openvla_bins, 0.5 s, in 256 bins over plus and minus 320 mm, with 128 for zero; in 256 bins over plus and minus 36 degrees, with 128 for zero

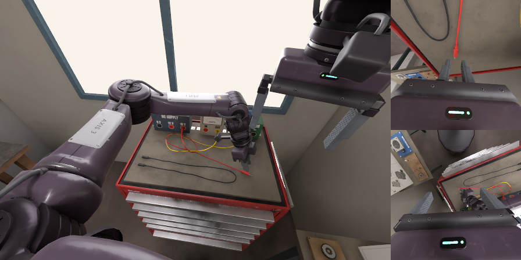R 164 1 265, 0 73 68, -91 -29 31, 110. L 209 141 620, 33 79 51, 47 -61 64, 24. Base. Camera 589, 0 -73 -69

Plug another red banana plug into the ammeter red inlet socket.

128 128 128 128 128 128 255 128 140 139 128 127 127 55 128 128 128
